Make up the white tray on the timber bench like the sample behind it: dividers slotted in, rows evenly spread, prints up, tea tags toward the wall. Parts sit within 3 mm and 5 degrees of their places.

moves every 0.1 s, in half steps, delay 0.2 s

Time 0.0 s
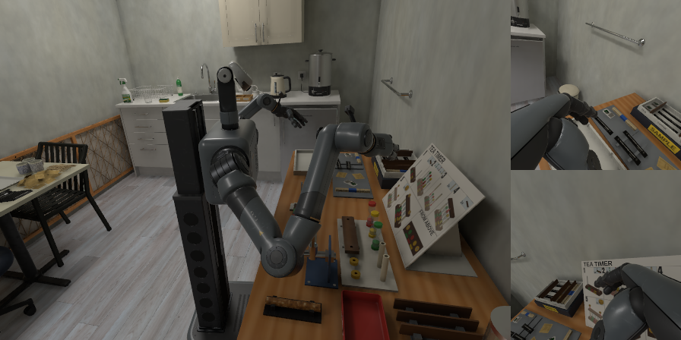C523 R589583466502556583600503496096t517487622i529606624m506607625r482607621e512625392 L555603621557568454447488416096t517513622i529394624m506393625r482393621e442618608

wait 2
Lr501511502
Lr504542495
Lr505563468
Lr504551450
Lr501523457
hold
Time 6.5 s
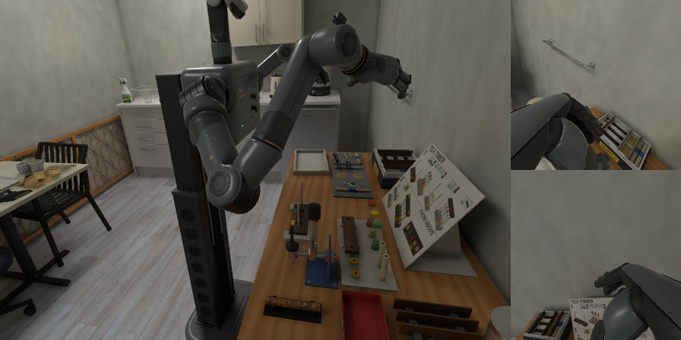C523 R575529434523556580595503470096t517487622i529606624m506607625r482607621e481571384 L583547593543568441427488433024t517474624i525433625m506433625r487460567e471562611

B500500428
R499500498 B500500424
B500500421
R497500499 B500500419
L499498498 B500500417
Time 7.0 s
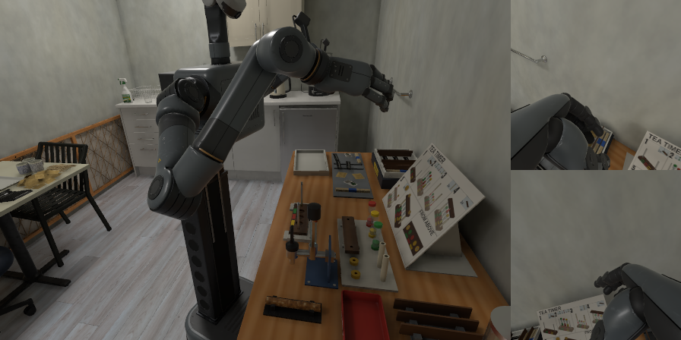C523 R549529404546556569582503443096t517487622i529606624m506607625r482607621e449570383 L605547553523568431410488458024t517474624i525433625m506433625r487460567e499562605

B500500415
B500500413
L500500500 B500500413
B500500413
B500500413
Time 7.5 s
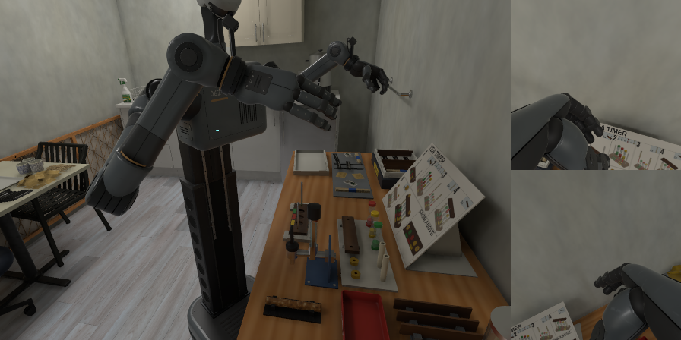C523 R518529383564556554563503422096t517487622i529606624m506607625r482607621e412571394 L613547511503568427402488485024t517474624i525433625m506433625r487460567e530562589

B500500414
B500500415
B500500417
B500500420
B500500423
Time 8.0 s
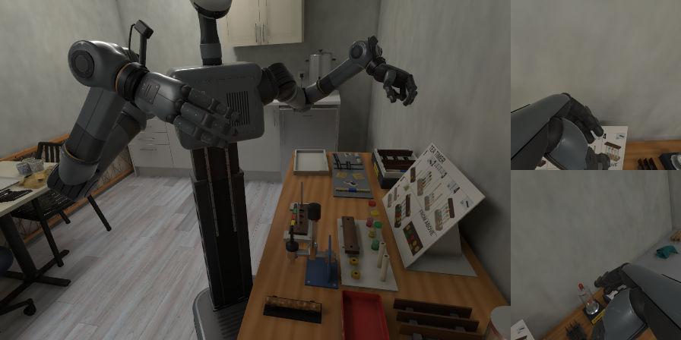C523 R478529372577555531535503407096t517487622i529606624m506607625r482607621e381571415 L608547464480568430402488517024t517474624i525433625m506433625r487460567e553562564

B500500426
B500500429
B500500434
B500500438
R502500499 L501500502 B500500443
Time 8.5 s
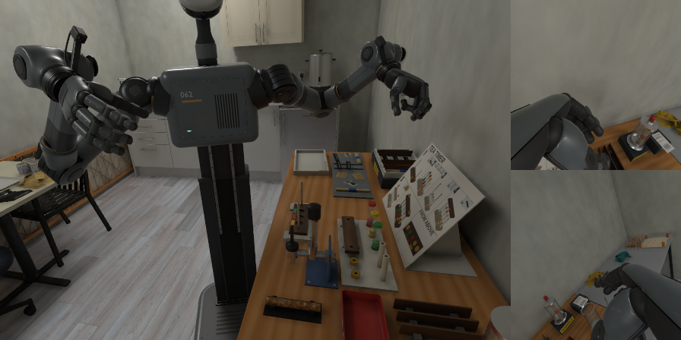C523 R439529374583555507507503400096t517487622i529606624m506607625r482607621e360571441 L591547423460568439411488544024t517474624i525433625m506433625r487460567e566562537

B500500448
B500500454
B500500460
L501500502 B500500465
B500500471
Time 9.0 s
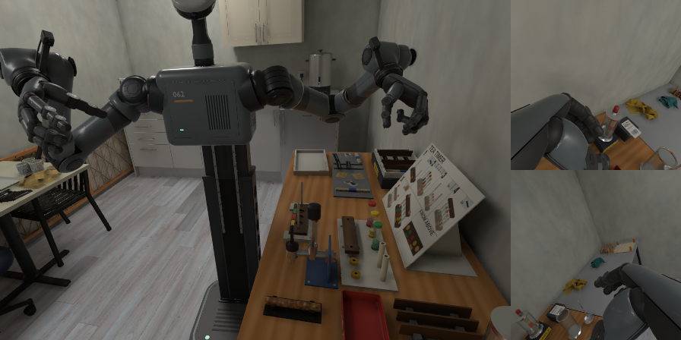C523 R418529380583555493490503401096t517487622i529606624m506607625r482607621e351570461 L576547404451568446420488558024t517474624i525433625m506433625r487460567e571562517

R503498501 B500500477
L503500501 B500500484
R502500499 B500500491
R502500499 L503500501
B496500501
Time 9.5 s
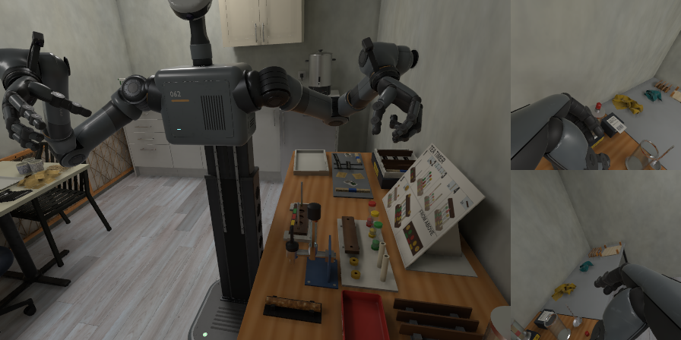C523 R409529383582555487482503402096t517487622i529606624m506607625r482607621e348570470 L568547395447568450424488564024t517474624i525433625m506433625r487460567e572562509

B488500504
B480500508
B473500511
B466499514
B458499516
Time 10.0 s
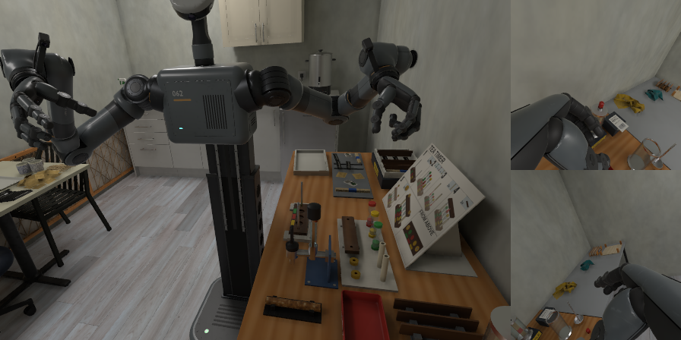C523 R413529389582555488484503401096t517487622i529606623m506607625r482607621e350570476 L572547404448568449423488563024t517474624i525433625m506433625r487460567e573562518

B452499517
L500498504 B447499517
B442499520
L501498506 B437499522
R502498504 B433499523
